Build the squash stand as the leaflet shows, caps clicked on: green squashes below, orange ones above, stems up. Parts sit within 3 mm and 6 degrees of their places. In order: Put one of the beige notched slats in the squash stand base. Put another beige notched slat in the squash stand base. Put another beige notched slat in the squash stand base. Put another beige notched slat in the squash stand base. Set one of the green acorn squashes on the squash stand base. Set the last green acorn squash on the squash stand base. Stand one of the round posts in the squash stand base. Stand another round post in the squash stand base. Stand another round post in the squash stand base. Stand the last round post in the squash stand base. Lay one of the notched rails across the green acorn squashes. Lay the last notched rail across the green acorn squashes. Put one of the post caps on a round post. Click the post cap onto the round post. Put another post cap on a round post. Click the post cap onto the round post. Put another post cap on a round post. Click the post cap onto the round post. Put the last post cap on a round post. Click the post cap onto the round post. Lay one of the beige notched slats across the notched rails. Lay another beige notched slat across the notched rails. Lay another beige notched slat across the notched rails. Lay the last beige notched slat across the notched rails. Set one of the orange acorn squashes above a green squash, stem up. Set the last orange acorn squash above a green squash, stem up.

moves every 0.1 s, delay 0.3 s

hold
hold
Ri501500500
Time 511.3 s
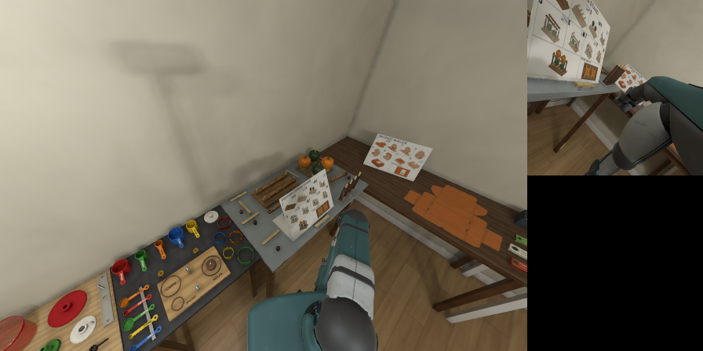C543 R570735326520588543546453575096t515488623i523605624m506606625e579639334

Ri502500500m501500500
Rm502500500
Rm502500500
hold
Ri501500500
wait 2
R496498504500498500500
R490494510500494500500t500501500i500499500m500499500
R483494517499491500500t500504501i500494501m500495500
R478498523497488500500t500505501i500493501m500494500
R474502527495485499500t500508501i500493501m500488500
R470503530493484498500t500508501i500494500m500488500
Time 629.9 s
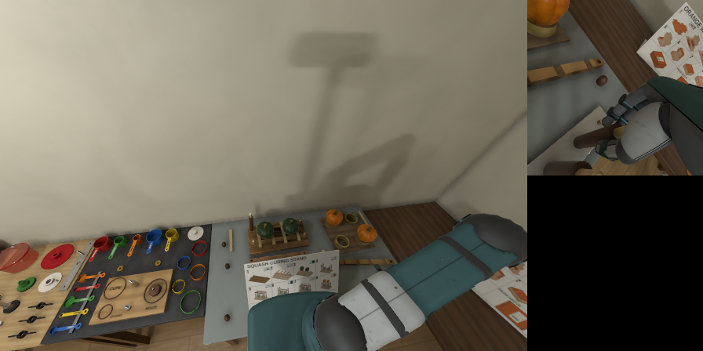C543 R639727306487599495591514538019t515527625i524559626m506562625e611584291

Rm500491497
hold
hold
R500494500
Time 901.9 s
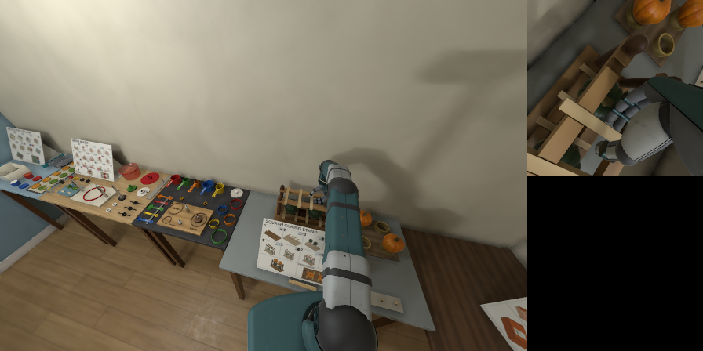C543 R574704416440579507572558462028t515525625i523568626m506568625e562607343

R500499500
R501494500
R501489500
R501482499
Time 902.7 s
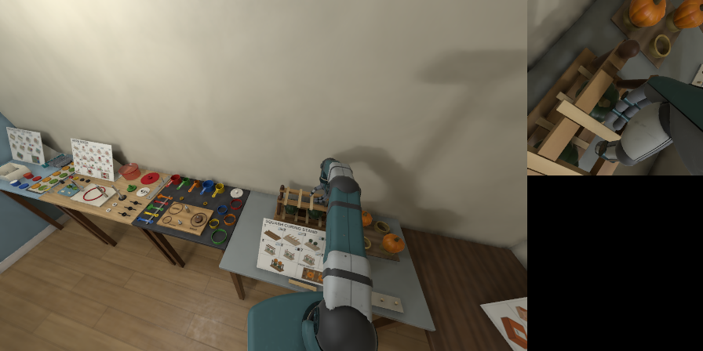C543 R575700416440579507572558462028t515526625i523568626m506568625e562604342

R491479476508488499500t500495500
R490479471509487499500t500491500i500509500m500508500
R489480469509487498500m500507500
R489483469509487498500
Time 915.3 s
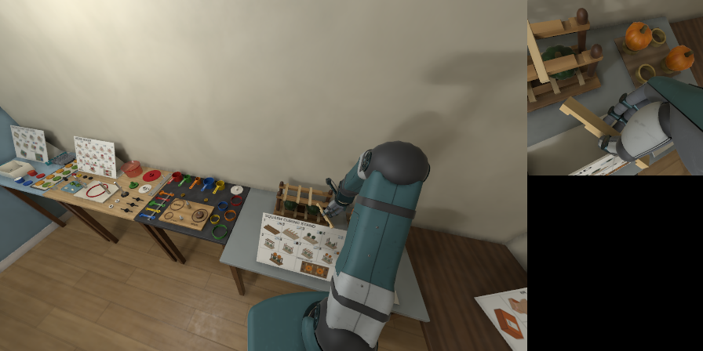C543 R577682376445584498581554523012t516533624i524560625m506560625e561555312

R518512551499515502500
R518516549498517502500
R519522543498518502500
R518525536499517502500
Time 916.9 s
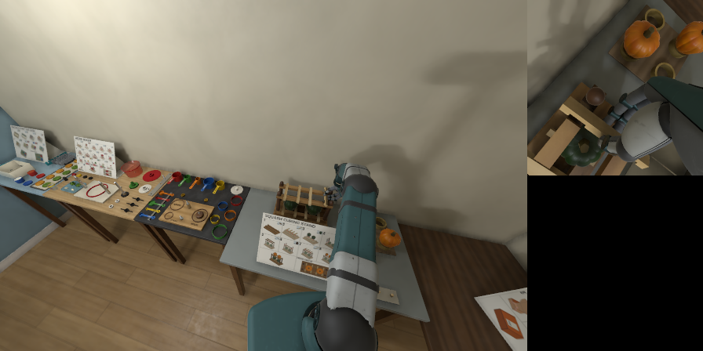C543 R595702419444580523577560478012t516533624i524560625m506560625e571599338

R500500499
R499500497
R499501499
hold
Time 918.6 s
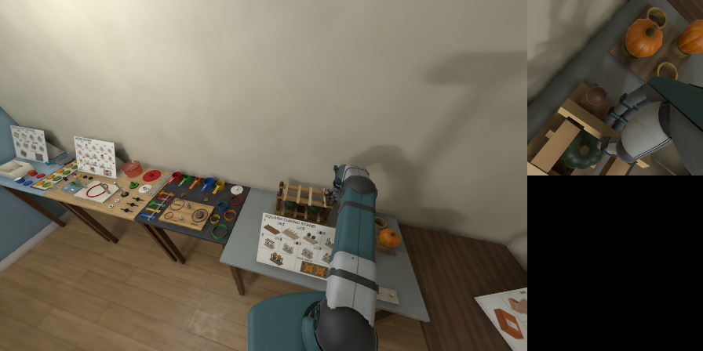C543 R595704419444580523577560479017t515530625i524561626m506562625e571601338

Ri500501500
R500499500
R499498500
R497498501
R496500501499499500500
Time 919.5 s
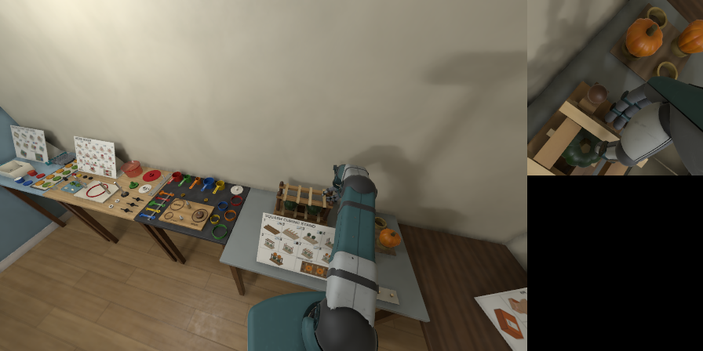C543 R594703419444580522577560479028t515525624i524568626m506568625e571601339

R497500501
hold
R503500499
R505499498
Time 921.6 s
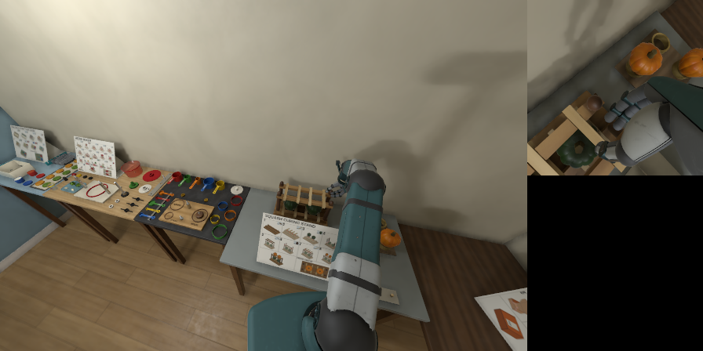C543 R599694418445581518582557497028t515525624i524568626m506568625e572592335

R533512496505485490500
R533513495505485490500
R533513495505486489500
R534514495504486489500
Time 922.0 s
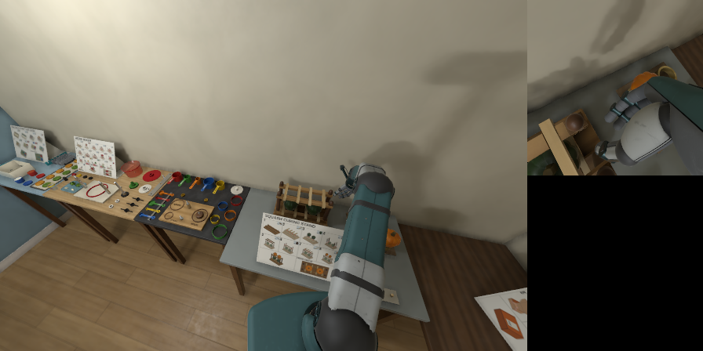C543 R611697417451586513586546522028t515525624i524568626m506568625e577593333

R533515495503486488500
R533515495503486487500
R532514495503486487500
R530514495502487487500
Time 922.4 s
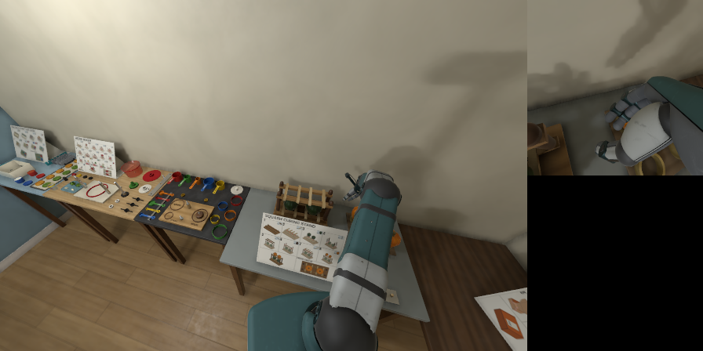C543 R625703415462592509585531543028t515525624i524568626m506568625e583598331

R528514496502487487500
R527515496501487486500
R524513496500487486500
R520512496500488487500
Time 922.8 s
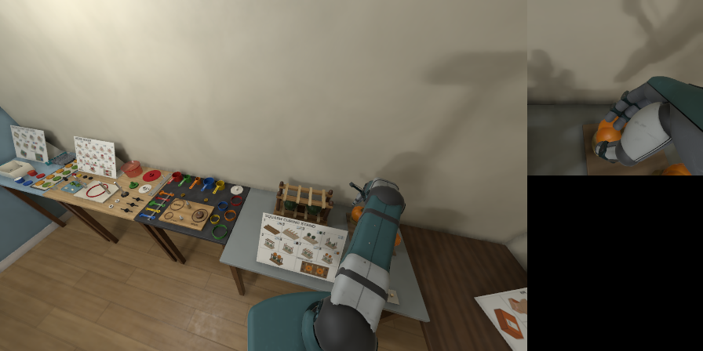C543 R639710412478597506578514561028t515525624i524568626m506568625e588605330

R515510497500491490500
R510509498500494493500
R505506499
hold
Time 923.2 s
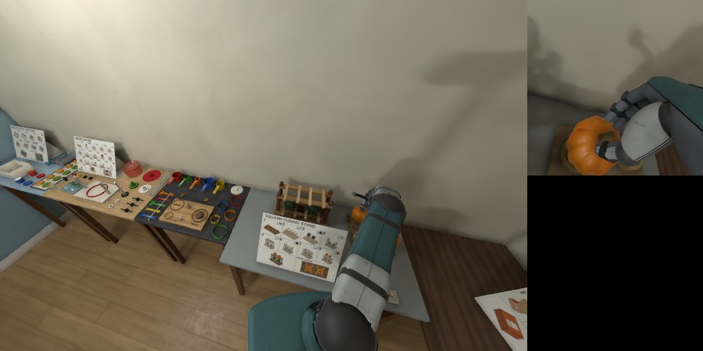C543 R650716411497600504566499575028t515525624i524568626m506568625e592611328

hold
hold
Rt500499500i500503500m500501500
Rt500485502i501519500m500511501
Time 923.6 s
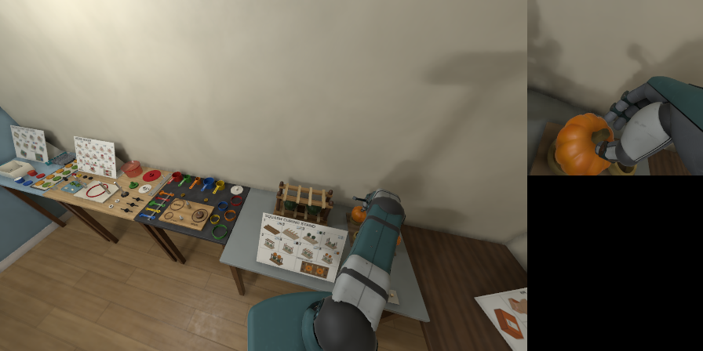C543 R653718410503600504562496578028t515525624i524568626m506568625e593614328

Rt500463498i500540494m500530499
Rt500448487i498547488m499546492
Rt498456482i496539484m498548484
Rt500472483i497523488m498531486
Rt501488490i499513491
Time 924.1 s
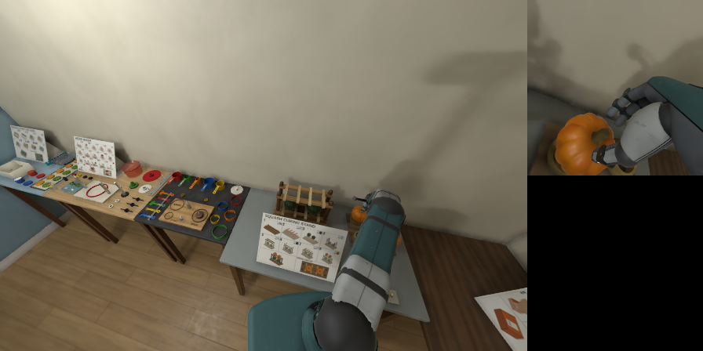C543 R653718410503600504562496578058t515510626i524587625m506580626e593614328

Rm500507495
hold
R501505500t500507507i500488510m500493506
R502515501t500510508i500495504m500498502
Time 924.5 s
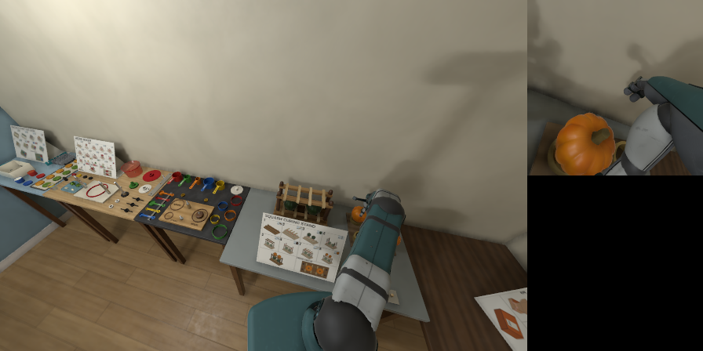C543 R653718410503600504562496578096t515465608i521627609m504626611e593614328

R502526501t500509505i500494503m500496502
R502532502501500499500t500502501i500495503m500495504
R501534501i500497503m500496504
R500531500m500496504
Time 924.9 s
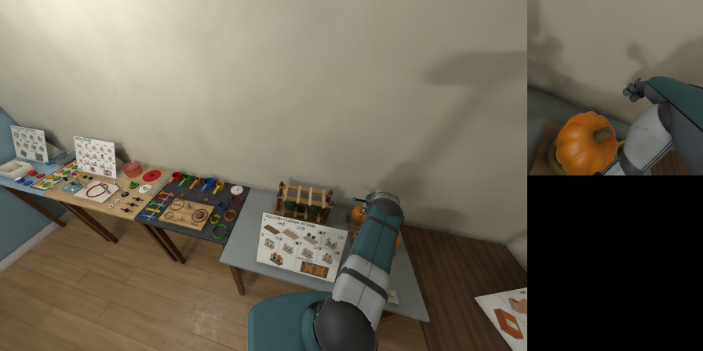C543 R653721410502600503562496578096t515469612i521623613m504625613e593617328

R499525499t500500501i500498502m500497503
R498518497500500500500t500502502m500497502
R498510497
Rt500503501i500497501m500498500
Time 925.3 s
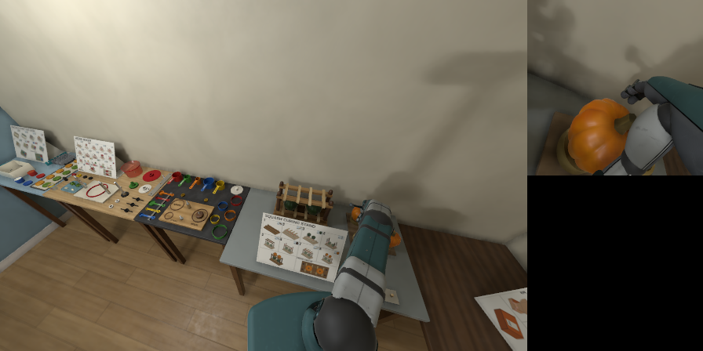C543 R654734411503600504562495578096t515472613i521620615m504621616e592632327

Rt500511504i500491503m500495501
Rt500518507i500485506m500491503
hold
Rt501520505i499484505m500492502
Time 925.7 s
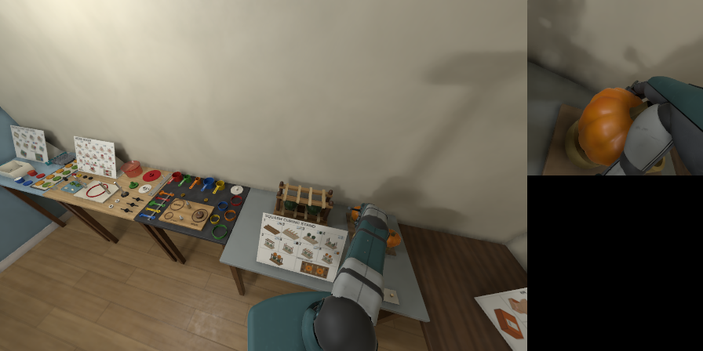C543 R653739410503600504562495578096t515474616i521618617m504618618e592637327

Rt501516503i499486504m500494501
R498503498t501516502i499484504m500493502
Rt500513502i499482505m500493503
Rt500514501i500481505m500493503
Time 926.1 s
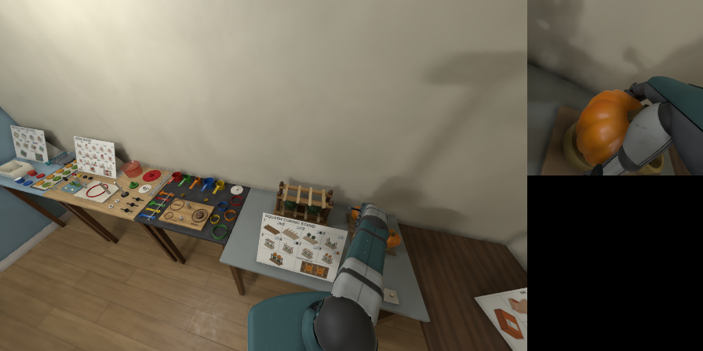C543 R653739410503600504562495578096t515493623i521607621m504609621e592637327

Rt501515501
Rm500495501
Rm500496501
Rt501516501
Ri499481504
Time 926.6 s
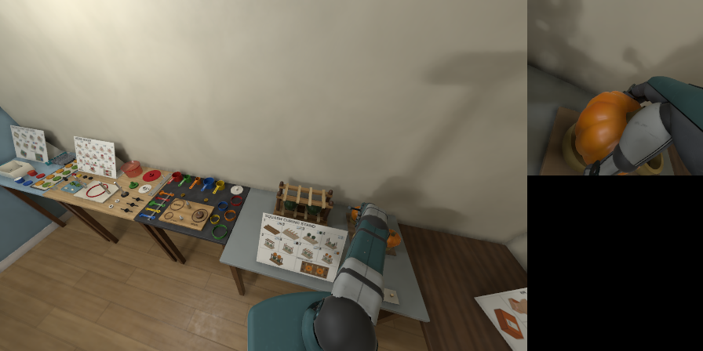C543 R654738411504600505562494578092t515498624i522605623m504603624e592637327

R498501497
R498497497
R498492498
R499486499
R496477500t502520501i498485503m500499499
R490467499500498500500
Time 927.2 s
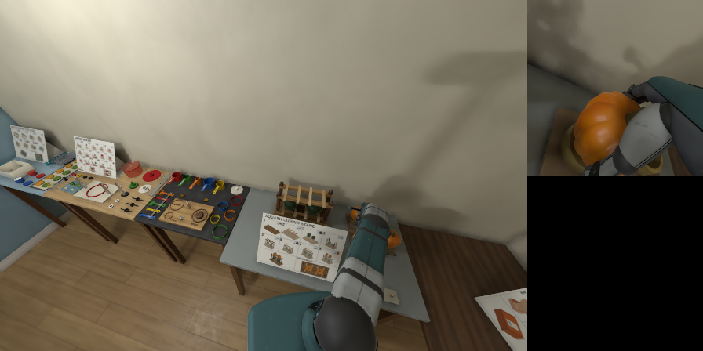C543 R653738410503600504562495578092t515496623i522603623m504602625e592636327

R480458499500497499500
R469454499500495499500
R462454500499494500500
R460455500499494500500
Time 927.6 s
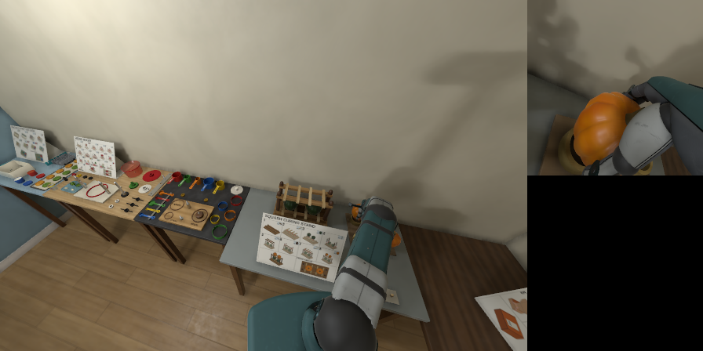C543 R651730410503600504562495579092t516496624i521603623m504602624e592624328

R460455502499494500500
R461455503500493499500t499518501i499482504m501497501
R460455504500493499500
R458456506500493500500
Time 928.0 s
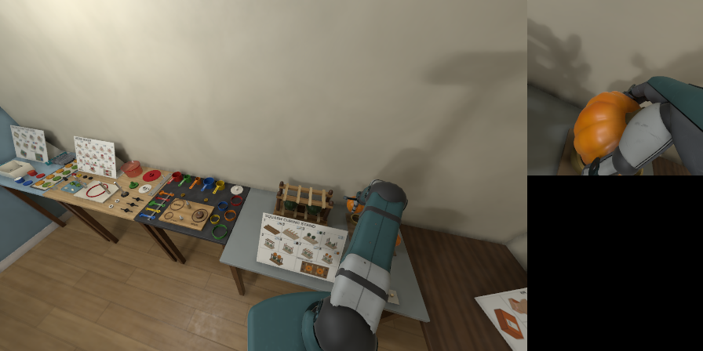C543 R635710409505600504554494584093t517497624i521605623m504604623e587599329

R457458508500493500500
R455462510500492500500
R451468511500491500500
R447476512500491500500
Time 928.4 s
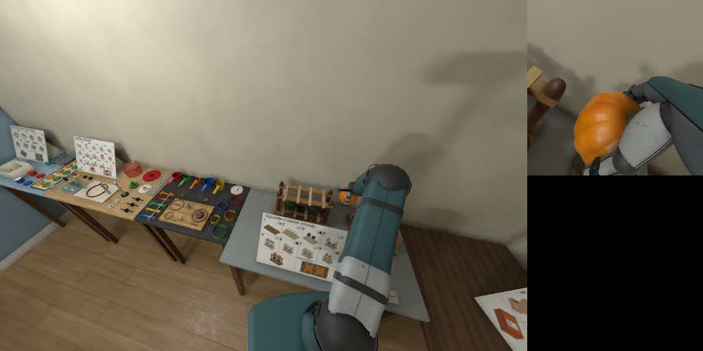C543 R619692412505600505546493589094t516497624i521606623m504604624e577581327

R443485513500491500500
R442494513500491501500
R442502512500490501500
R443506511501490500500
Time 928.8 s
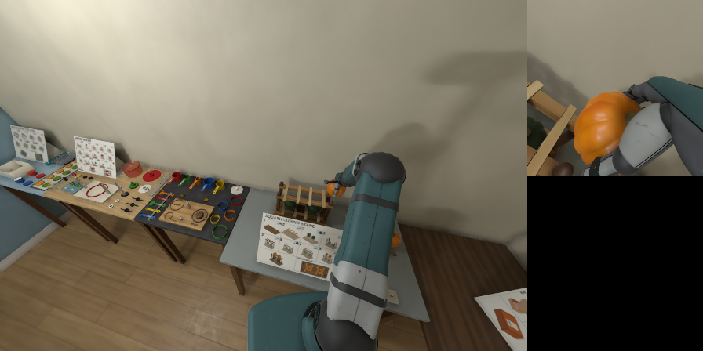C543 R598680416505600506534492594094t516497624i521606623m504604624e567570325

R442510510500491501500
R442511511500491501500
R443509513500491501500
R446506516500492502500t498519501m501497500
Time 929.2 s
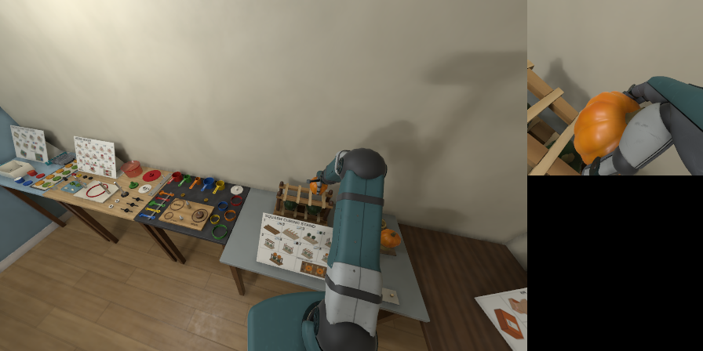C543 R575682421504600507520492598094t516497624i521606623m504604624e557569327

R454504516499494502500
R467505513499496501500
R481504508500498501500
R492501503
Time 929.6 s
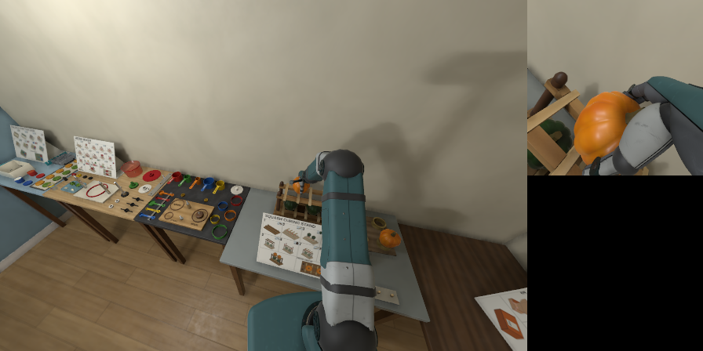C543 R552686427501600507509493599094t515497624i521606623m504604624e548573332

hold
Rt501519501i499480504
R499498499
hold
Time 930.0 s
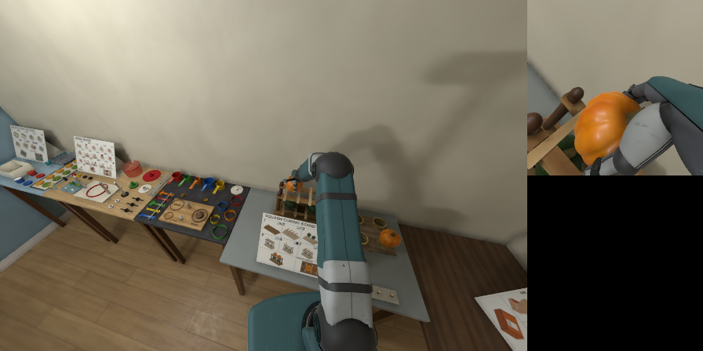C543 R545688430500600506506494600094t514497624i521606623m505604624e544576334

hold
R500502500499499499500
R500507501498498499500
R500511501498498499500
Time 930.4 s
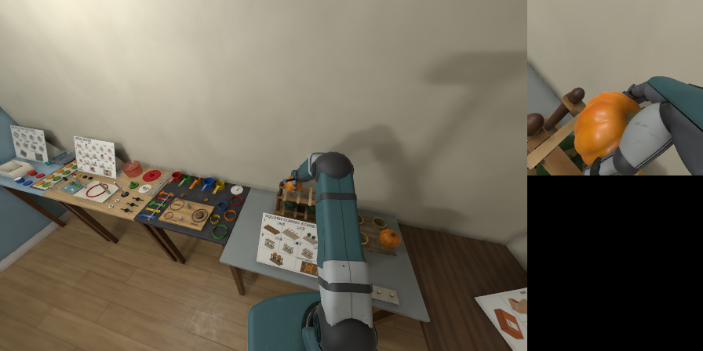C543 R545688430500600506506494600093t515497624i522605623m505604624e544576334

R500511502499499499500
R501511500
R501508500
R500504499
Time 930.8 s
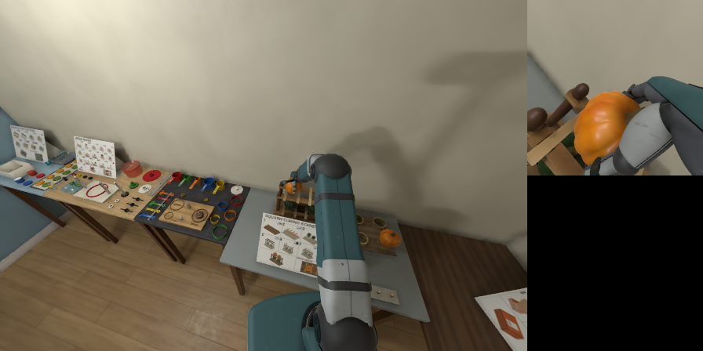C543 R545692431501600504504496600093t515497624i522605623m505604624e544579336

hold
R500499499t502519501m500497500
hold
R500500500t501515502i499485504m500498500
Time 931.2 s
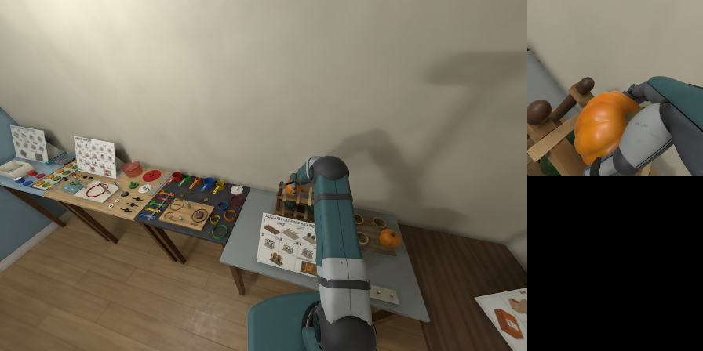C543 R545696431502600503504496600093t515497624i522605623m505604624e544582337

Rt500505501i500495502m500499500
Rt499499500i500501499m500501500
Rt500498500i500503498m500504500
Rt500497500i500505497m500506500
Rt501485495i500515490m500512495
Rt501483492i500515491m500509496
Ri499508496m500505497
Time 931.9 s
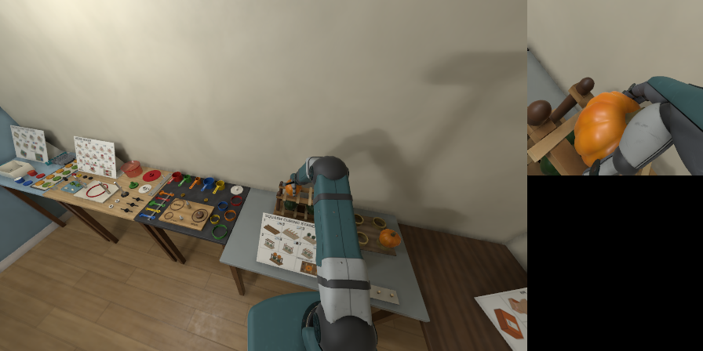C543 R545696431502600504504496600096t515493624i522608622m504606624e544582338

Rt500497497i499499502
Rt500502500i500493505m500499500
Ri500493505
Rt500501501
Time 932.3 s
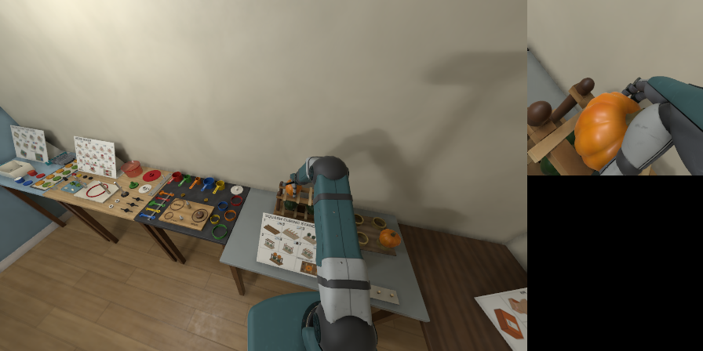C543 R545696431502600504504496600096t516477617i522622613m504616620e544582338

Rt499501501
R500499500
R500491502t501500500
R500482504t501500500
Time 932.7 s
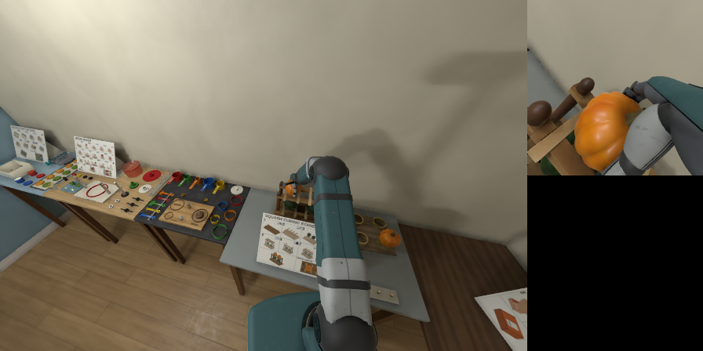C543 R545696431502600504504496600096t516479617i521615619m504615620e544582338

R500475504
R500472501
R500471500t499500500
R502472499
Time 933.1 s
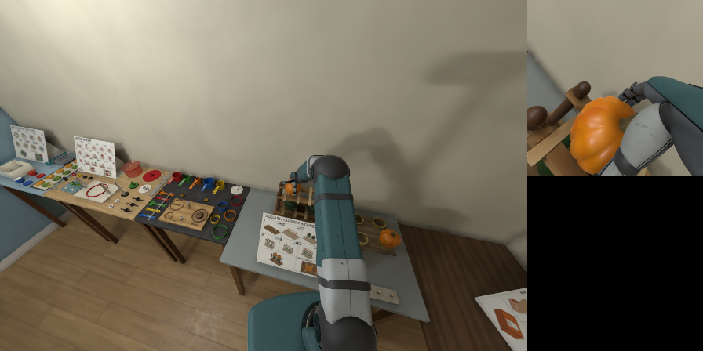C543 R545692432502600504504496600096t516479618i521614619m504615620e544580337

R513481494500502500500
R526492488500504500500t500499500i500501500
R538501483500507500500
R546506479500508500500t500499499i500501499m500501499
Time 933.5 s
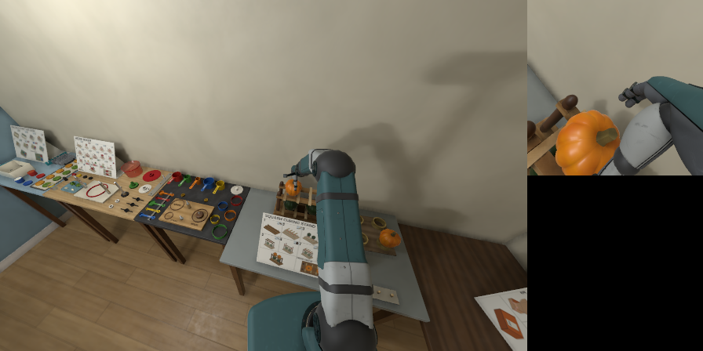C543 R546680432502600504504496600096t515479618i521614619m504615620e544573333

R550510477500509500500
R550511477500509500500t500499499
R550512478500510500500m500501500
R550513478500510500500t500499500i500501500m500501500
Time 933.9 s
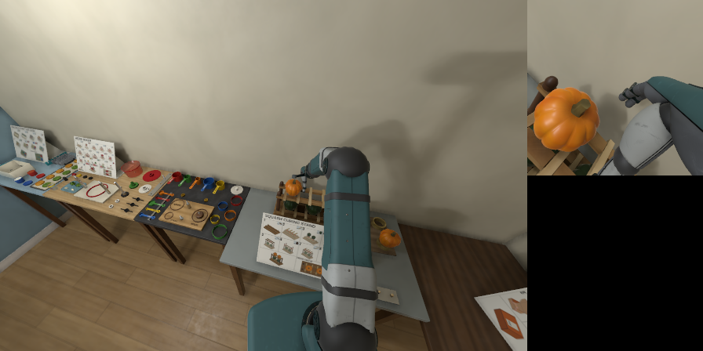C543 R557679427502600504511496599096t515479618i521616619m504615620e550569329

R551514477500510500500
R551514477499510500500t500499499i500501499
R551514477500510500500
R550515477500509500500t500499499i500501499m500501499
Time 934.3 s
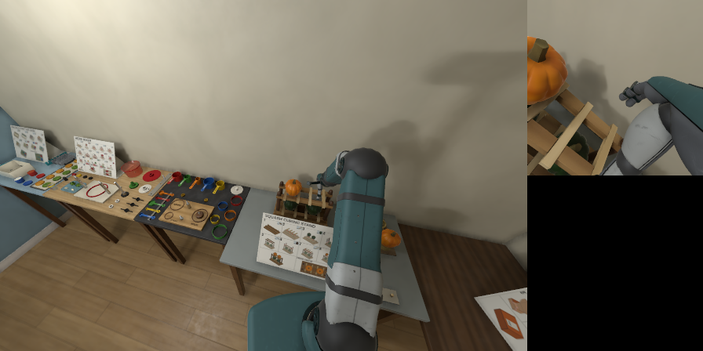C543 R580684416502600504526495596096t515478617i521616618m504617619e559569327

R550515477500509499500
R550515477500510500500
R550515477500510500500
R550515477500510500500
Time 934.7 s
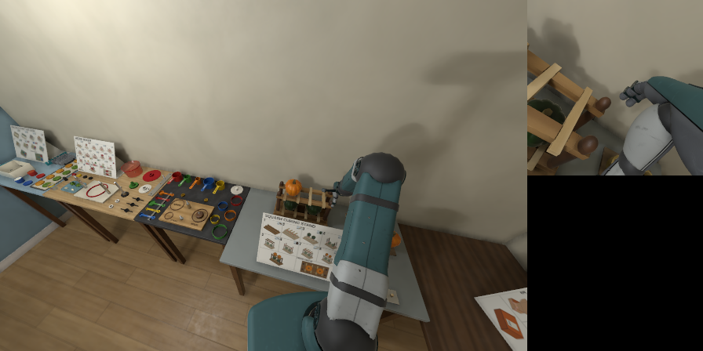C543 R601691406502600504540496592096t515477616i521617617m504617619e568571325

R550516477500509499500
R550516476500509499500
R549516476500509500500
R549516477500510500500
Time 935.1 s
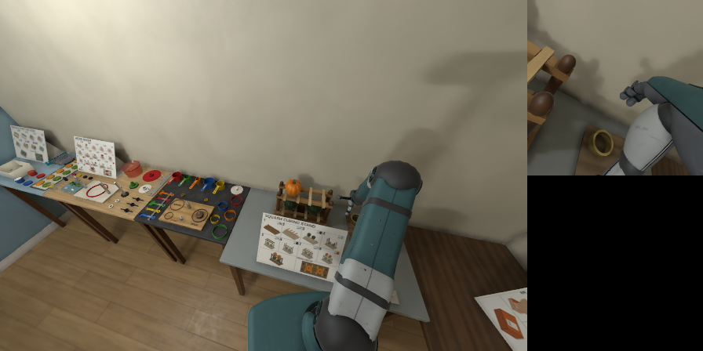C543 R621697397503600503553496585096t515477616i521617617m504618618e579576323

R549516477501509500500
R549516477500509499500
R549516477500509499500
R549517477500509499500
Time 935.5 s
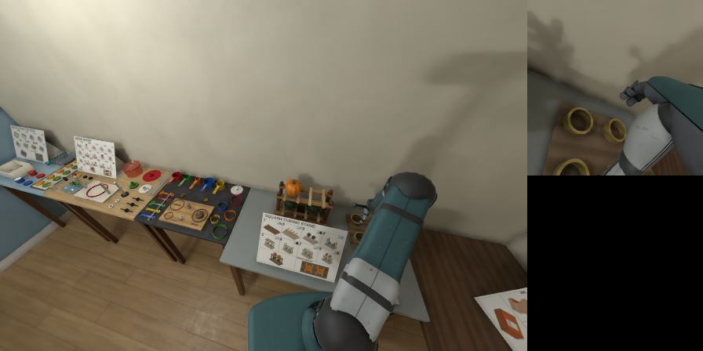C543 R639703388503600503563496578096t515477616i521617617m504618618e589583320

R548517477500508499500
R545517478500508499500
R536515482501506499500
R525512487500504500500
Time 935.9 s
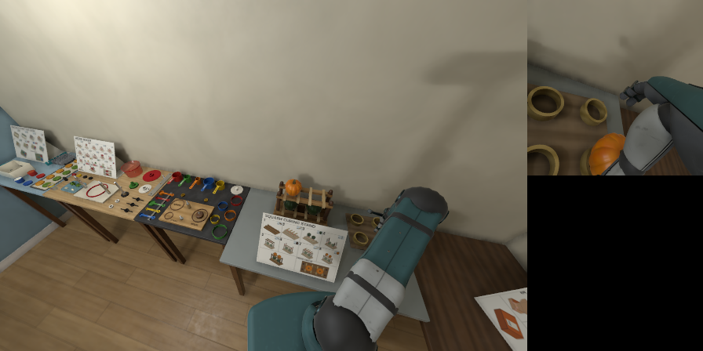C543 R662711378503600503573496568096t515477616i521617617m504618618e599592316

R514506493500502500500
hold
hold
R500500499
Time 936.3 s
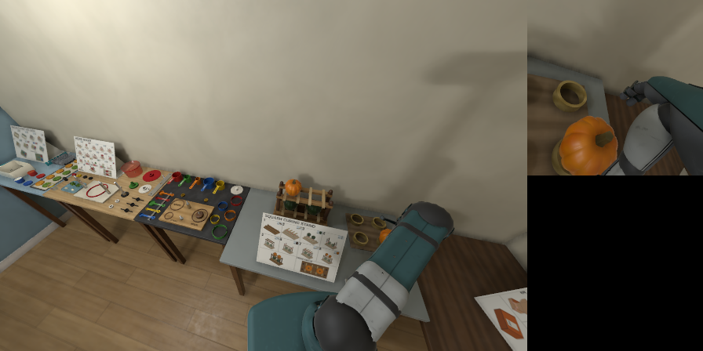C543 R676717370504600502579496561096t515477616i521617617m504618618e606602312

R500500499
hold
R500505500
R501515500
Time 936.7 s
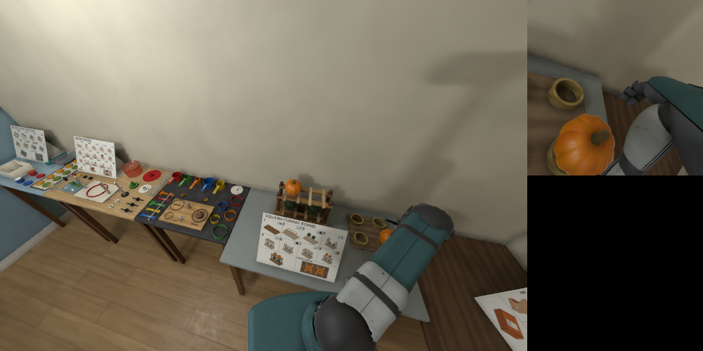C543 R678718370504600502580496560096t515477616i521617617m504618618e607603311

R502526500
R502532500
R501534500
R500531500
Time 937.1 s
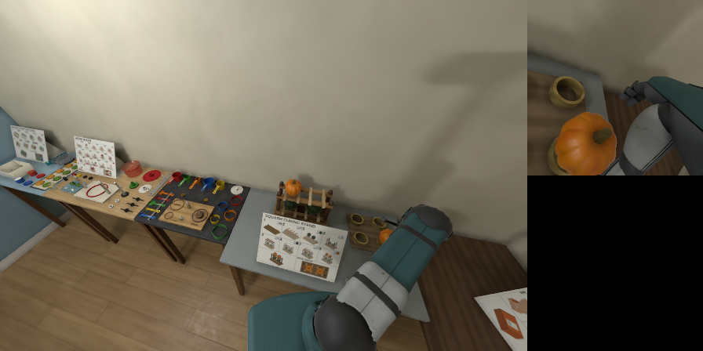C543 R678721370504600502580496560096t515477616i521617617m504618618e607605312

R499525499
R497517498
R497510497
hold
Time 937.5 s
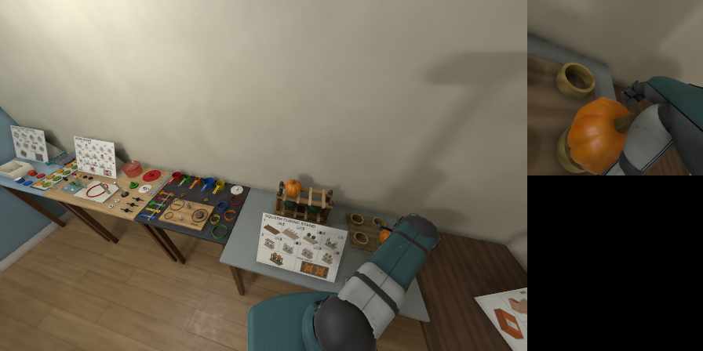C543 R679734370504600502580496560096t515477616i521617617m504618618e608618312

hold
hold
Rt500504503m500495503
hold
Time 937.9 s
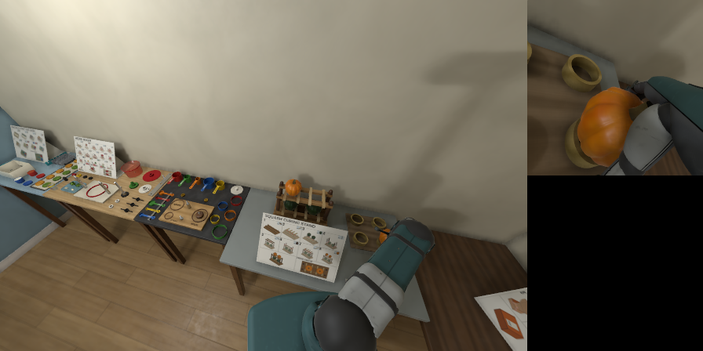C543 R678739369504600502580495560096t515477616i521618617m504618618e608622312

Rm500496503
Rt500503501m500496503
Rm500496503
Rm500495503
Rt500496498m500494502
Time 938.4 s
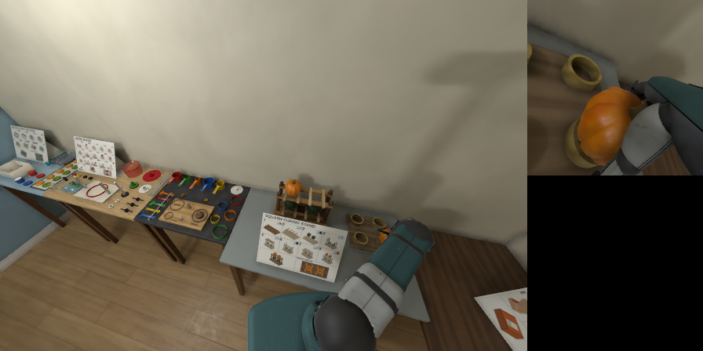C543 R678739369504600502580495560096t515480619i521618617m504613621e608622312

Rm500494501
Rt500501500i500497501m500498500
Rt500512504i500491504m500495501
Rt500523506i499485505m500491501
Rt501529506i499481506m500488502
